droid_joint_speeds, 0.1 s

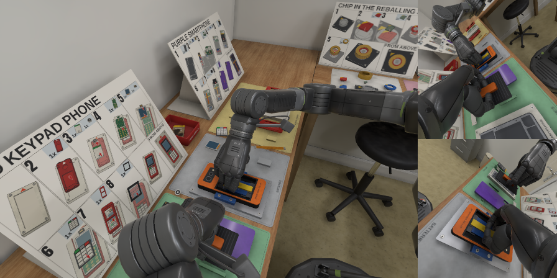R joints 76 28 -62 95 89 -75 -30, 485 -16 842, 0 0 -100, 0 100 0, 0, tips 17 39 106, 19 51 107, 6 43 72, -10 40 64, -21 39 58. L joints 79 49 -56 98 105 -83 -44, 479 172 894, 0 -1 -100, 1 100 -1, 7, tips 17 -31 107, 18 -61 108, 6 -45 65, -10 -43 58, -22 -41 53. Torso joints 187. Base. Camera 391 369 1358, 30 -68 -67, -92 -40 -1

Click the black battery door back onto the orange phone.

[0.05, 0.04, -0.14, 0.00, 0.05, 0.12, -0.02, 1.00, 0.005, 0.057, -0.034, 0.010, -0.051, -0.036, 0.001, 0.000, -0.018, 0.000, 0.000, -0.016, 0.004, 0.000, -0.015, 0.01, -0.01, 0.00, -0.01, 0.00, -0.01, 0.00, 1.00, 0.000, 0.000, 0.000, 0.000, 0.000, 0.000, 0.000, 0.000, 0.000, 0.000, 0.000, 0.000, 0.000, 0.000, 0.000, -0.005, 0.000, 0.000, 0.00]
